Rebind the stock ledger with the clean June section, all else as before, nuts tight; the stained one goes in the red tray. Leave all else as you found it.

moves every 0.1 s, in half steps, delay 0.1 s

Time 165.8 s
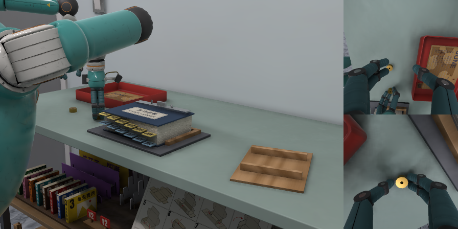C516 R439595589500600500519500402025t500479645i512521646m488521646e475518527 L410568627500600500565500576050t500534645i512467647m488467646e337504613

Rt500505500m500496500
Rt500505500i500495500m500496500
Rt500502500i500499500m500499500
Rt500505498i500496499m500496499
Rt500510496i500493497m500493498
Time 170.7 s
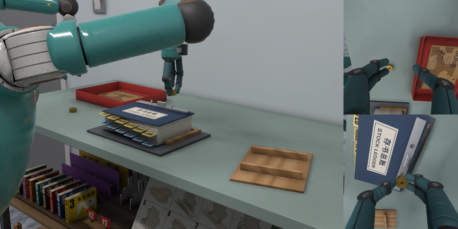C516 R500568553500600500532500595018t500483645i512517646m488518646e510514479 L410568627500600500565500576050t500534645i512467647m488467646e337503613

R498530499
R500522500
R500518500
R500510500
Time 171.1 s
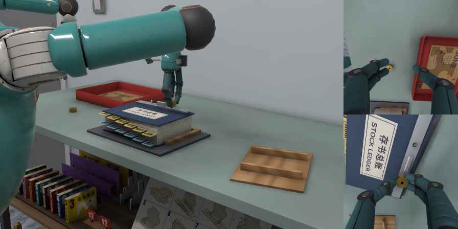C516 R499575553500600500532500595018t500483645i512517646m488518646e510516479 L410568627500600500565500576050t500534645i512467647m488467646e337503613

hold
hold
R499502502500548500500
R499502502500598500500e498492504
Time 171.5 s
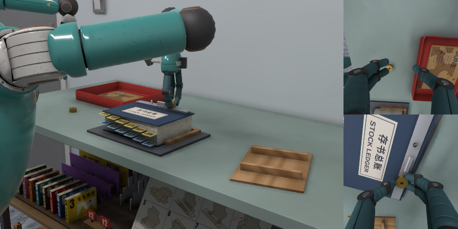C516 R499575553500600500544500590017t500483645i512516646m488518646e510516479 L410568627500600500565500576050t500534645i512467647m488467646e337503613

R499502502500620500500
R498502504502622501500
R500502504500622500500e497488501
R501502503500614500500
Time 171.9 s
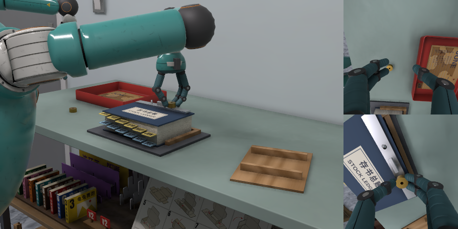C516 R499575553500600500597500524017t500483645i512516646m488518646e510514480 L410568627500600500565500576050t500534645i512467647m488467646e337503613

R499502502500572500500
R499502502500528500500
hold
hold
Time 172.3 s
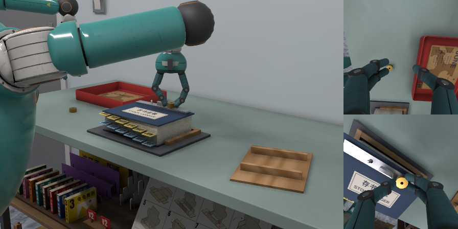C516 R499575553500600500600500492017t500483645i512516646m488518646e510514480 L410568627500600500565500576050t500534645i512467647m488467646e337504613

R500500500t500508497i500494499m500493498
R500496500t500503499i500498499m500498499
R502486501t500499500i500501500m500501500
R502476501500492500500t500498500i500502500m500502500
R501478498500452500500t500497500i500503500m500503500
R499492497500408500500t500496500i500504500
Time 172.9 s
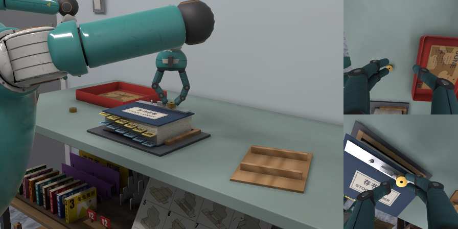C516 R499572554500600500600500498021t500481646i512518646m488520646e510512480 L410568627500600500565500576050t500534645i512467647m488467646e337503613

R501500498500386500500m500501500
R501500498500390500500t500498500e502504496
R501500498499430502500i500501500
R500500500499474502500
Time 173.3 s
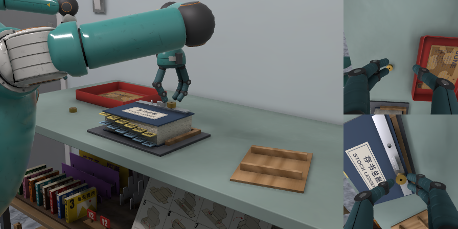C516 R499571553500600500574500567027t500477646i512521646m488522646e510514479 L410569627500600500565500576050t500534645i512467647m488467646e337504613

R500500500500496500500
hold
hold
R500502500500452500500t500505500i500496500m500496500
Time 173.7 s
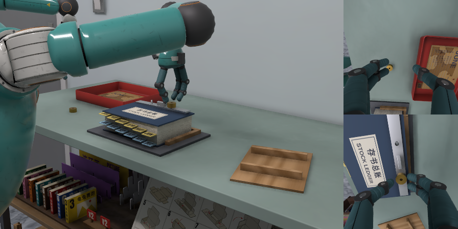C516 R499571553500600500570500571027t500477646i512522646m488522646e510514479 L410568627500600500565500576050t500534645i512467647m488467646e337504613

R500500500500404500500i500495500m500495500
R501500498500384500500t500506500
R503502499500390500500t500502500i500499500m500499500e501504498
R502512501500430500500t500505498i500497499m500497499
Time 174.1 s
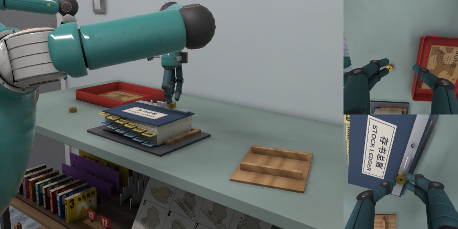C516 R500572553500600500512500599017t500483646i512517646m488517646e510516479 L410568627500600500565500576050t500534645i512467647m488467646e337503613

R499520502500482500500t500501500i500498500m500498500
R500518500500542500500t500505498i500497499m500497499
R498510499500590500500t500504499i500497499m500497499
R497510501500612500500
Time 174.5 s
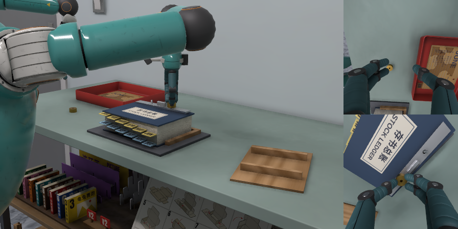C516 R500573553500600500514499599013t500486644i512516646m488516646e510516479 L410568627500600500565500576050t500534645i512467647m488467646e337503613

R499510502500618500500e498492504
R499510502500618500500e498492504
R499508502500618500500e498494504
R498510504500618500500e498496504
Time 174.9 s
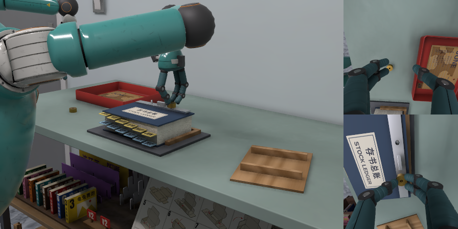C516 R499573553500600500583500556012t500486644i512516646m488516646e510514480 L410569627500600500565500576050t500534645i512467647m488467646e337504613

R500510504500620500500e498496504
R501510503500620500500e499496502
R501508503500618500500e498494504
R503508504500618500500e498496504
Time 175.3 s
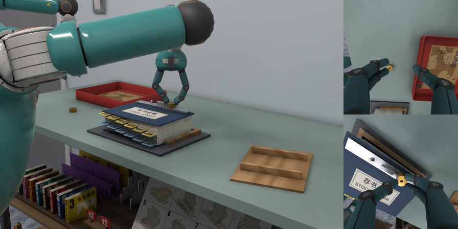C516 R499573553500600500597500474012t500487644i512516646m488516646e510513480 L410569627500600500565500576050t500534645i512467647m488467646e337504613

R503510504501618498500e498496504
R504510502501618498500e498494504
R504508502500618500500e498494504
R504508502500620500500e498496504
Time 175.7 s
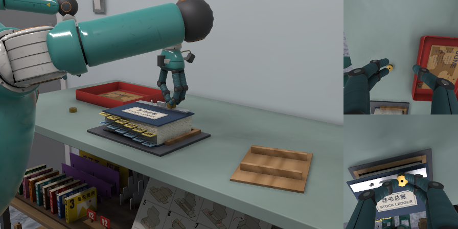C516 R499573554500600501545501411012t500487644i512516646m488516646e509511480 L410569626500600500565500576050t500534645i512467647m488467646e337504613

R504508500500620500500e498492499
R503510499500618500500
R503510499498618499500
R503508499497618501500
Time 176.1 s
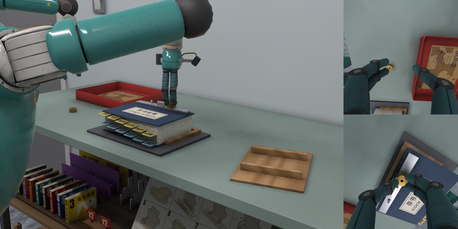C516 R500573554500600501462501408012t500487644i512516646m488516646e509509480 L410568627500600500565500576050t500534645i512467647m488467646e337504613

R503510499499618502500
R503510499500620500500e497490501
R501508498500620500500e496484498
R501508498500618500500
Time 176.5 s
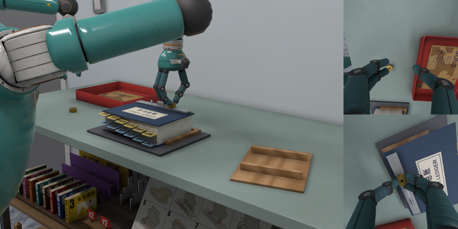C516 R500574554500600501405500468012t500487644i512516646m488516646e508507480 L410568627500600500565500576050t500534645i512467647m488467646e337504613

R501508498500618500500
R499510497499618502500
R499510497499618502500
R498510499500620500500
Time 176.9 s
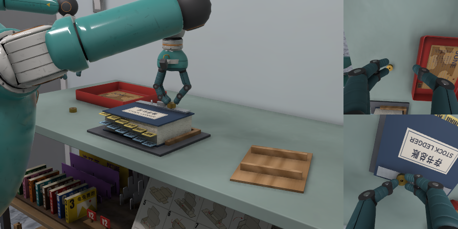C516 R500574553500600500413500550012t500487644i512516646m488516646e508505480 L410568627500600500565500576050t500534645i512467647m488467646e337504613

R498510499500612500500e496488503
R498508499499570502500e498492504
R500510500499528502500e501498503
R500510500
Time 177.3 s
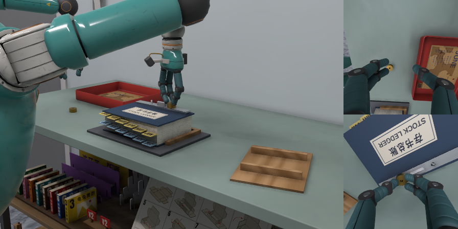C516 R500574553500600500459500591012t500486644i512515646m488515646e507503480 L410568627500600500565500576050t500534645i512467647m488467646e337503613

hold
R500508500
R500498500t500501500i500499500m500499500
R500488500500492500500t500498501i500501501m500501501
R500488500500452500500t500495501i500502501m500502501
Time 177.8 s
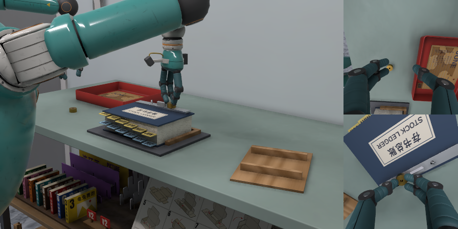C516 R500573553500600500459500591011t500487644i512515646m488515646e507503480 L410569627500600500565500576050t500534645i512467647m488467646e337503613

R500492500502410501500
R502500501500392500500
R501500503500388500500m500501500
R501502503500386500500e502506501
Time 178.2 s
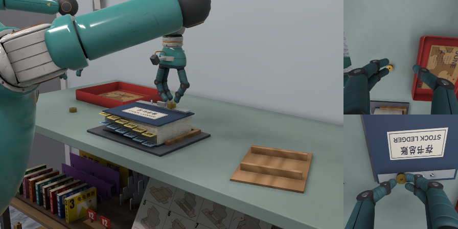C516 R500572553500600500413500549018t500482645i512517646m488517646e508505479 L410568627500600500565500576050t500534645i512467647m488467646e337503613

R501500503500384500500
R499500502500384500500
R499502502500386500500
R499502502500386500500
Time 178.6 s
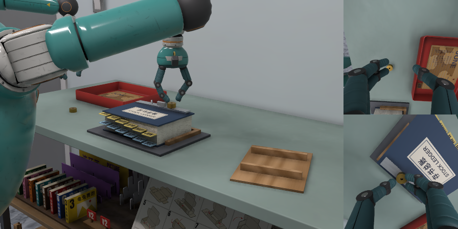C516 R500572553500600500406500467018t500482645i512517647m488517646e508507480 L410568627500600500565500576050t500534645i512467647m488467646e337503613

R499500502500386500500
R499500502500386500500e501506503
R497500501500384500500
R497500501500384500500
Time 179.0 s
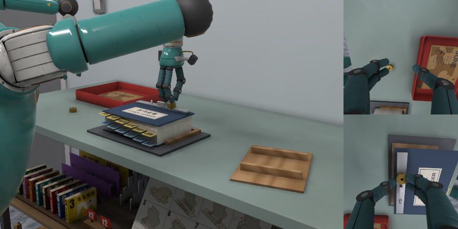C516 R500572554500600501461500408018t500482645i512517647m488517646e509509480 L410568627500600500565500576050t500534645i512467647m488467646e337503613

R498502499500386500500
R498500499500386500500
R498502499500386500500e501502498
R498500499500386500500
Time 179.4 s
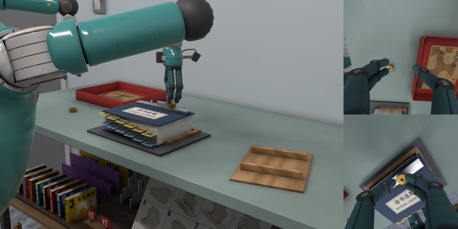C516 R499572554500600500543501410018t500482645i512517647m488517646e509511480 L410568627500600500565500576050t500534645i512467647m488467646e337503613

R498500499500384500500
R499500497500384500500
R499502497500386500500
R501500498500386500500
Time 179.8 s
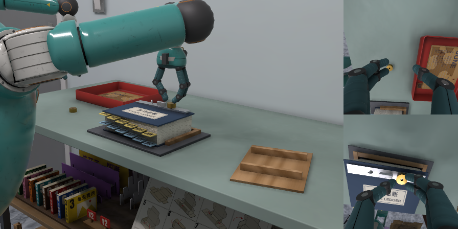C516 R499572553500600500596500472018t500482645i512517647m488517646e510513479 L410568627500600500565500576050t500534645i512467647m488467646e337503613

R500500500500386500500e501502498
R501500498500386500500
R501500498500384500500
R501500498500384500500
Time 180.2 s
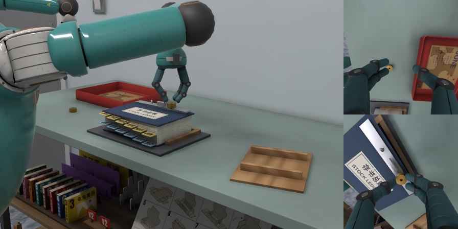C516 R499572553500600501585500553018t500482645i512517647m488517646e510514479 L410568627500600500565500576050t500534645i512467647m488467646e337504613

R501502498500386500500
R501502498500386500500e501504498
R502500501500394500500
R502500501500432500500
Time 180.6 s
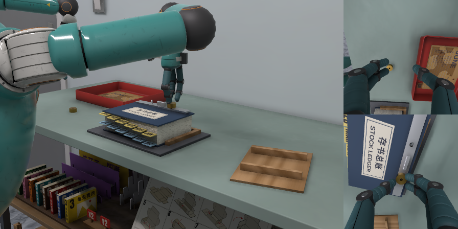C516 R500572553500600501517499599018t500482645i512517647m488517646e510516479 L410568627500600500565500576050t500534645i512467647m488467646e337503613

hold
R500500500498496499500
hold
R500500500500500500500
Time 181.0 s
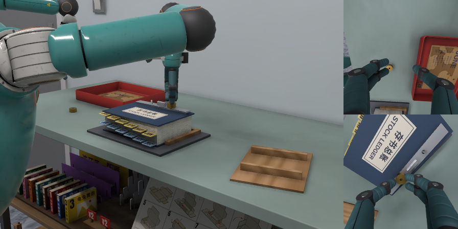C516 R500572553500600500497500600018t500482645i512517647m488517646e510516480 L410568627500600500565500576050t500534645i512467647m488467646e337503613

Rt500502500i500498500m500498500
R501510498t500503499i500497499m500498499
R500518500500508500500t500502500i500498500m500498500
R498516499500548500500t500503499i500497499m500497499
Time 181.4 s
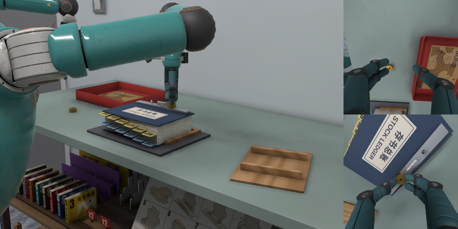C516 R500573553500600500497500600015t500484645i512515646m488516646e511517479 L410568627500600500565500576050t500534645i512467647m488467646e337503613

R497508501500590500500t500504499i500497499m500497499
R497506501500612500500e498492504
R497506501500616500500
R499506502500616500500i500498500
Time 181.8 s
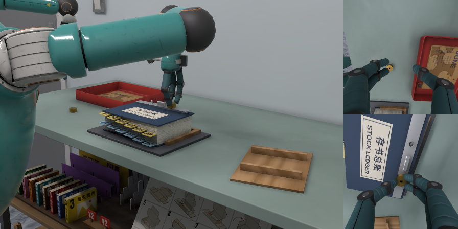C516 R499574553500600500558500582013t500484645i512514646m488515646e510516479 L410569627500600500565500576050t500534645i512467647m488467646e337504613

R499506502499618502500
R499506502500618500500e497492505
R499506502500616500500
R499506502500616500500
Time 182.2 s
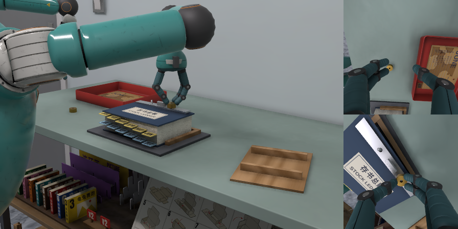C516 R499574553500600500599500510013t500485645i512514646m488515646e510514479 L410568627500600500565500576050t500534645i512467647m488467646e337503613

R501506503500618500500
R501506503500618500500e497492505
R501506503500618500500
R501506503500618500500
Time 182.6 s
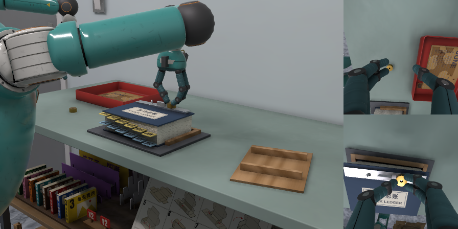C516 R499574554500600500573500432013t500485644i512514646m488515646e510513480 L410568627500600500565500576050t500534645i512467647m488467646e337504613

R501506503500618500500
R502506501500616500500e497490501
R502506501500616500500
R502506501500618500500
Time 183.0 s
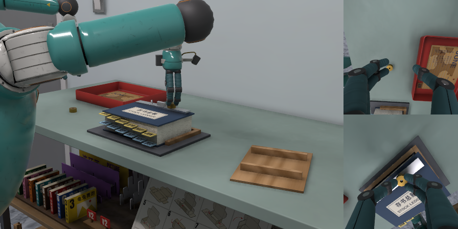C516 R500574554500600500498500400013t500485644i512515646m488515646e509511480 L410568627500600500565500576050t500534645i512467647m488467646e337503613

R502506501500618500500
R502506501502618501500e498490499
R502506501502618501500
R503506499500618500500
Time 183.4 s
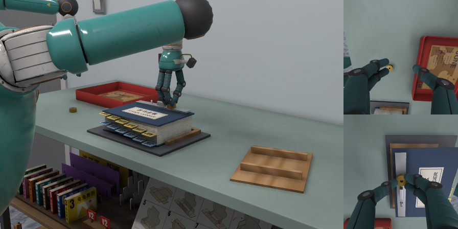C516 R500574554500600500423500436013t500485644i512515646m488515646e509509480 L410569627500600500565500576050t500534645i512467647m488467646e337504613

R503506499500616500500
R500506500500616500500e497490501
R500506500500618500500
R501506498500618500500
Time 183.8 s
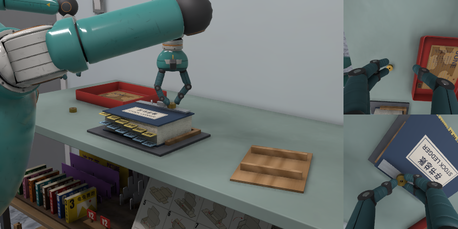C516 R500574553500600500401500516013t500485645i512514646m488515646e508507480 L410568627500600500565500576050t500534645i512467647m488467646e337504613

R501506498500618500500
R500506500500618500500e496486498
R500506500500610500500i500497499
R500506500500570500500
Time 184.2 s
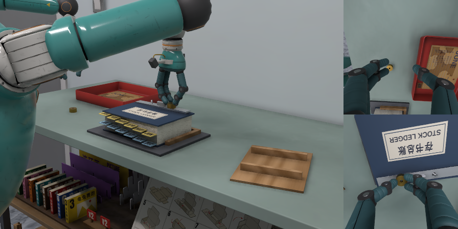C516 R500574553500600500446500584013t500485645i512514646m488515646e507504480 L410568627500600500565500576050t500534645i512467647m488467646e337503613

hold
R500506500500506500500
hold
hold
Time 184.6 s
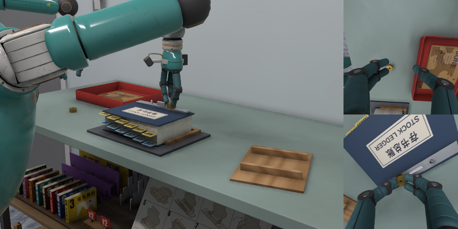C516 R500574553500600500465500594013t500485645i512514646m488515646e507504480 L410568627500600500565500576050t500534645i512467647m488467646e337503613

R500496500i500498500m500498500
R500488500500492500500t500501500i500499500m500499500
R502488501500452500500t500499500i500501500m500501500
R502492501500410500500
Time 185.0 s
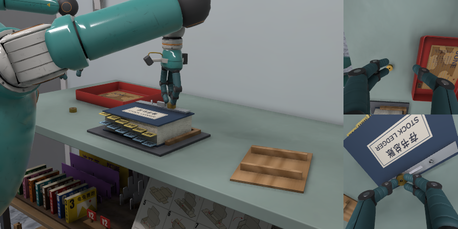C516 R500572553500600500460500591010t500486644i512514646m488514646e507504479 L410568627500600500565500576050t500534645i512467647m488467646e337503613

R502500501500390500500t500497500i500502500m500502500
R502500501500384500500t500498501i500502501m500502501e503508499
R502500501500384500500t500498501
R501500503500384500500
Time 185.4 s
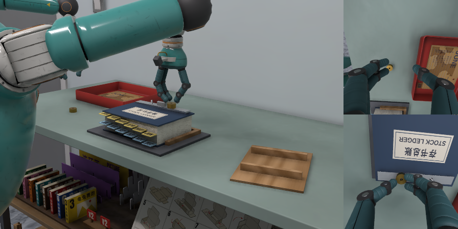C516 R500572553500600500406500534016t500483645i512516646m488516646e508506479 L410568627500600500565500576050t500534645i512467647m488467646e337504613

R499502502500384500500i500501500
R499500502500384500500
R499500502500384500500e501506503
R498500504500384500500
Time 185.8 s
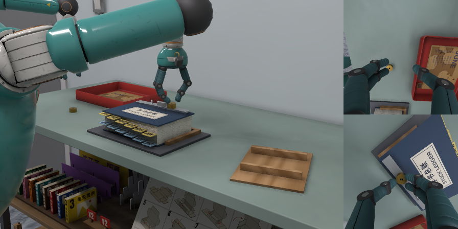C516 R500572553500600500412500452017t500482645i512517647m488517647e509509480 L410568627500600500565500576050t500534645i512467647m488467646e337503613

R496500503500384500500
R497502501500384500500
R500502500500384500500e502508501
R498502499500384500500
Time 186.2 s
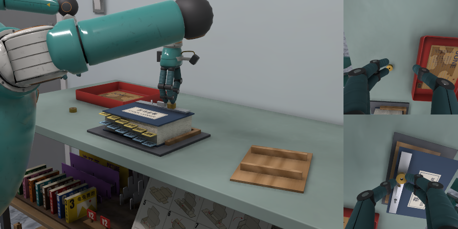C516 R500572554500600500478500402017t500482645i512517647m488517647e509511480 L410568627500600500565500576050t500534645i512467647m488467646e337503613

R498500499500384500500
R498500499500384500500
R498500499500384500500e501502498
R498500499500384500500
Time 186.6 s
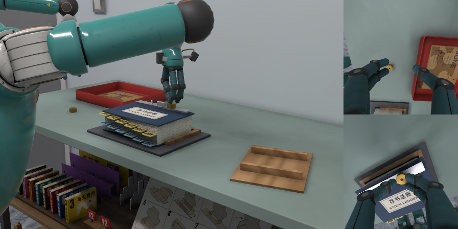C516 R499572554500600500559500419017t500482645i512517647m488517647e510512480 L410568627500600500565500576050t500534645i512467647m488467646e337504613

R498500499500384500500
R499500497500384500500
R499500497500384500500
R501500498500384500500
